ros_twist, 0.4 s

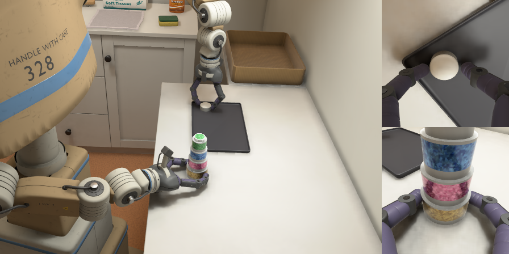R 400 99 838, 54 78 -30, 82 -57 0, 50, tips 0 -34 145, 0 33 146. L 353 415 844, 0 0 -100, 97 -23 0, 39, tips 0 28 146, 0 -28 147. Base. Camera 555 -658 1544, -18 79 -59, 96 26 5

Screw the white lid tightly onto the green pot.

right_twist: {linear: {x: 0.000, y: 0.000, z: 0.000}, angular: {x: 0.00, y: 0.00, z: 0.00}}
right_gripper: {position: 0.036}
right_thumb: {thumb_x: 0.000, thumb_y: 0.000, thumb_z: 0.000}
right_index: {index_x: 0.000, index_y: 0.000, index_z: 0.000}
left_twist: {linear: {x: -0.004, y: 0.000, z: -0.005}, angular: {x: 0.00, y: 0.00, z: 0.00}}
left_gripper: {position: 0.018}
left_thumb: {thumb_x: 0.000, thumb_y: -0.019, thumb_z: -0.005}
left_index: {index_x: 0.000, index_y: 0.027, index_z: -0.008}
cmd_vel: {linear: {x: 0.000, y: 0.000}, angular: {z: 0.000}}
